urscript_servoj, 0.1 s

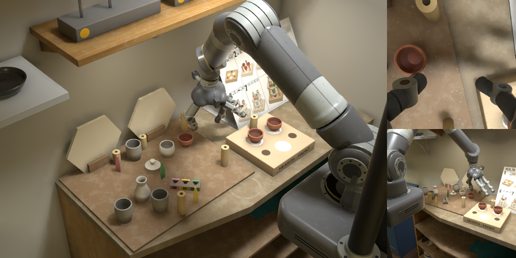R joints -17 46 -34 98 23 42 64, 663 -102 104, 14 -9 -99, -31 -95 4, 65, tips 0 -45 176, 30 125 157, 0 43 178, -30 125 157. Torso joints 856. Base. Camera -350 920 1163, 58 -55 -60, -69 -73 1
servoj([-0.2991, 0.8061, -0.5869, 1.7163, 0.3948, 0.7400, 1.1210])
rq_move(146)
set_thumb([0.000, -0.045, 0.176])
set_index([0.030, 0.125, 0.157])
set_middle([0.000, 0.043, 0.178])
set_ring([-0.030, 0.125, 0.157])
set_torso([0.856])
set_base([0.000, 0.000, 0.0000])

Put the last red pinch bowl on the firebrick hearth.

servoj([-0.3695, 0.8507, -0.6401, 1.6849, 0.4313, 0.7595, 1.2891])
rq_move(144)
set_thumb([0.000, -0.046, 0.176])
set_middle([0.000, 0.044, 0.178])
set_ring([-0.030, 0.124, 0.157])
set_base([0.000, 0.000, 0.0002])
